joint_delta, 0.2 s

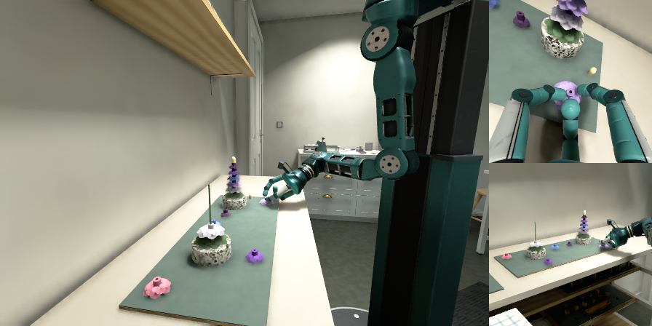R joints 68 -16 106 66 -89 32, 358 -199 865, 72 -32 -61, -46 -88 -9, 23, tips 0 -17 144, 18 11 152, 19 -11 99. Torso joints 736. Camera 628 578 1149, -22 -96 -18, -97 22 -1

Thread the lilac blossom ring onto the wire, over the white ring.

R500500500500500500498t500501500i497498500m500500500
